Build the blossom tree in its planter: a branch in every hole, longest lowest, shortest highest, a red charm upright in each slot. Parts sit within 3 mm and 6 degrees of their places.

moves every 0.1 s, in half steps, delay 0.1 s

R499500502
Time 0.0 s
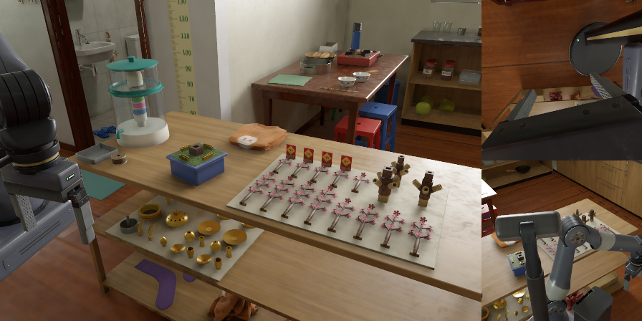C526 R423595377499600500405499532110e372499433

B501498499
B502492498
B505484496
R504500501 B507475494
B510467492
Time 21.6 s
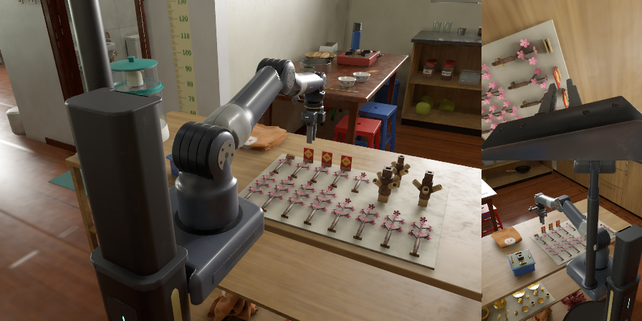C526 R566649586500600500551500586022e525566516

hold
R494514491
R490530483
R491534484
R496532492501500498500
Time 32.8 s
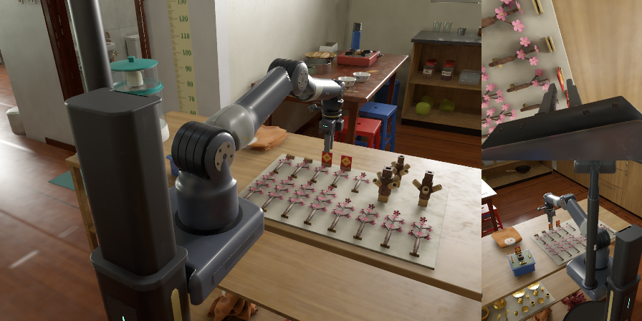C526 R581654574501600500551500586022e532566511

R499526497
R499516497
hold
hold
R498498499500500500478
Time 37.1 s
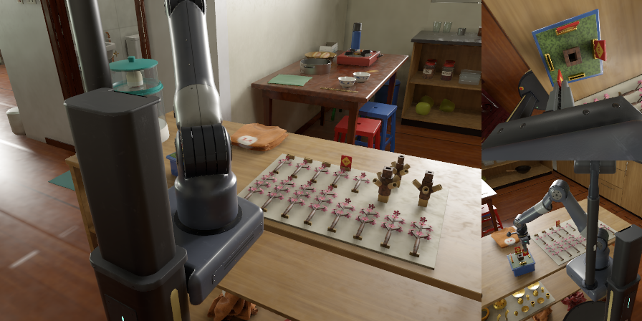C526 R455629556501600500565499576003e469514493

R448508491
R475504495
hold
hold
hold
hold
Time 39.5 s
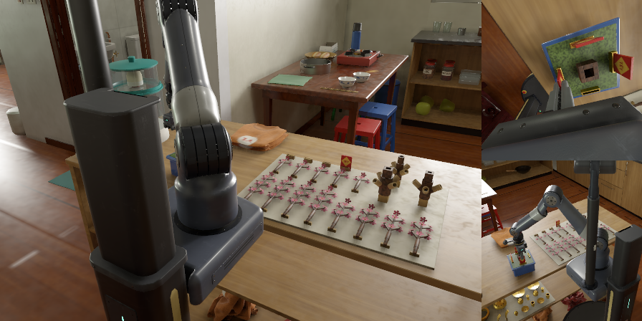C526 R448638558501600499567500575003e463520500

hold
R501506498
R501512498
R501510498
R503508499
hold
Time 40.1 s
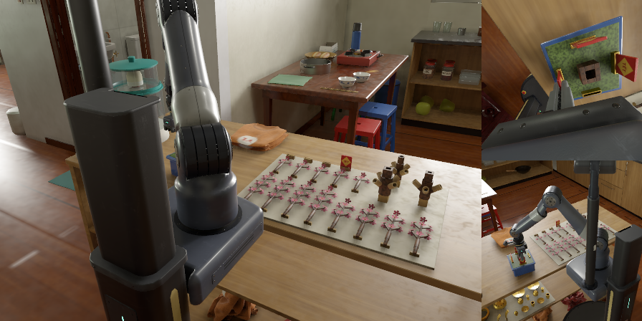C526 R448640558502600499567500575003e462521501

hold
R501498498
hold
hold
hold
R501500498500500500519
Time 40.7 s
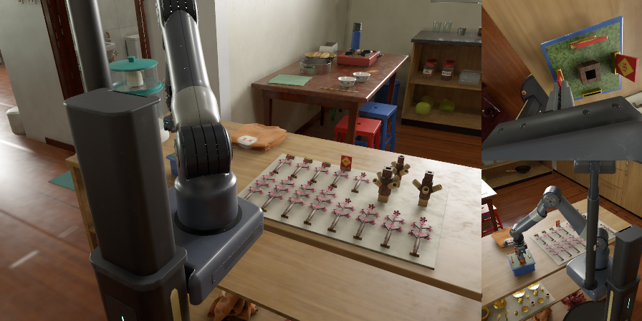C526 R448640558502600499567500575003e462521501

hold
hold
R501498498
hold
hold
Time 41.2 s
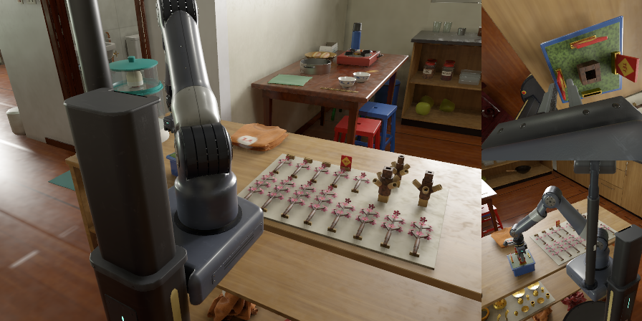C526 R448640558502600499567500575022e462521501

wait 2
R501482498
R501462498500500500532
R506448499
R516448499500498500500
R548458501500492500500
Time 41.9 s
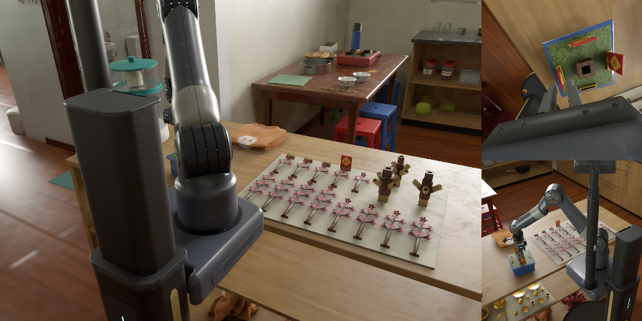C526 R449632558502600499566500575022e464518497

R584470502498484499500
R611478501498478496500
R620484503498472496500
R623494502498464496500
R626502504497458493500
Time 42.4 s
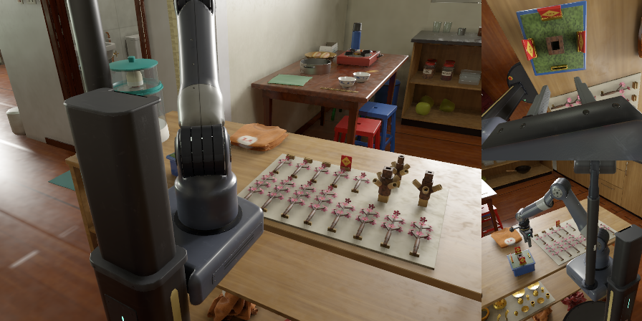C526 R475625559504600498550500587054e475513494

R624510503498454492500
R627516503498450492500
R626520504498448492500
R620522505501448491500
R621524504501446491500
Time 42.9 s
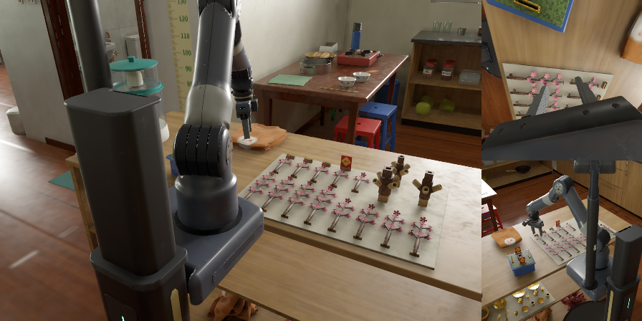C526 R509629560511599499506500600054e489516497

R623524505501446491500
R622526507502448490500
R619524507504448491500
R619524507505450493500
R622526507505452493500
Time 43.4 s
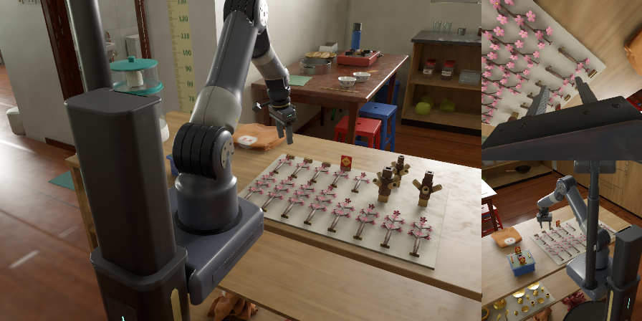C526 R543637562516598508457500590054e505522499

R620526505505454493500
R620524505505456493500
R620524505505460493500
R620524505505464493500
R609522505505470496500
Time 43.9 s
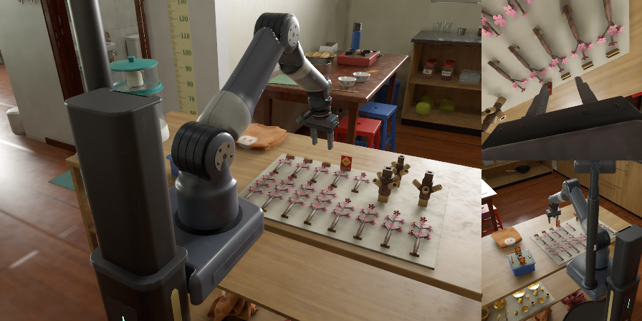C526 R576644564515597518424500565054e524534500

R600518503504474498500
R571512503502482497500
R545508502502490497500
R522502500
hold
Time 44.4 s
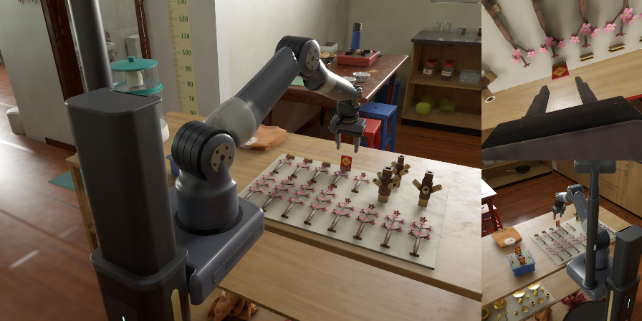C526 R597649565513597522414500551054e537549499

R498498499500500500500
hold
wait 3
R497498498
R496498499
hold
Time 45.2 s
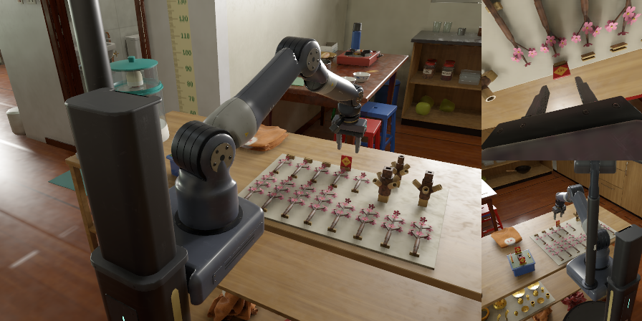C526 R597649565513597522414500551054e538549499

hold
hold
R498514499
R498528499
R498534499
R500534500
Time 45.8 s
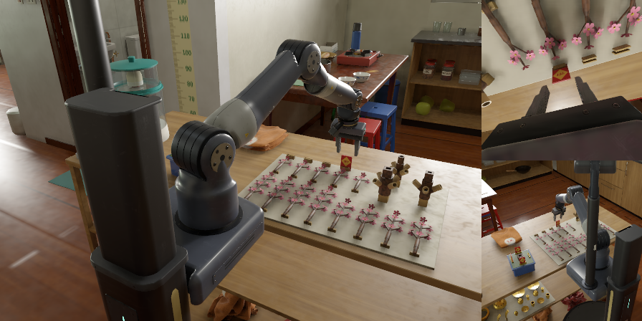C526 R596653565513597522414500551054e538551500

R500532500
R498528499
R498514499
hold
hold
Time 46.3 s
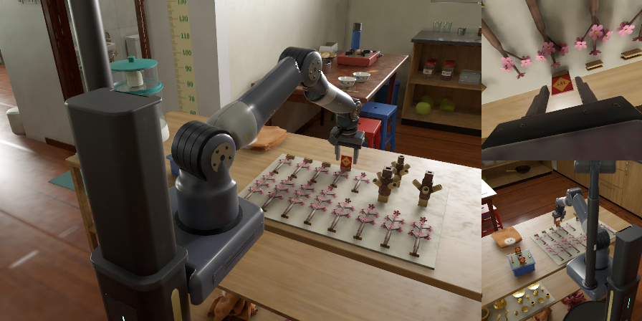C526 R596660565513597522414500551054e539556501

R501498498500500500460
R499498497500500500460
R498498499500500500460
R498498499500500500460
R500498500500500500490
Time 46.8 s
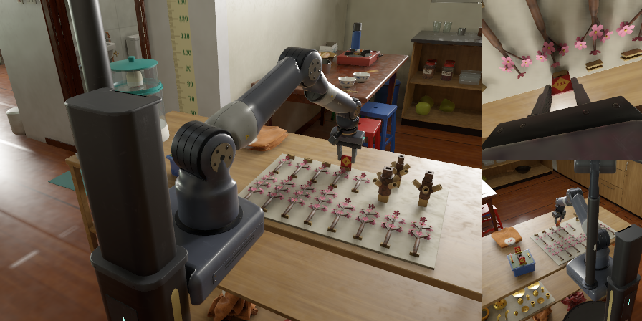C526 R596660565513597522414500550039e539556501

R500498500500500500490
R500498500500500500490
hold
hold
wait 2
R499482497
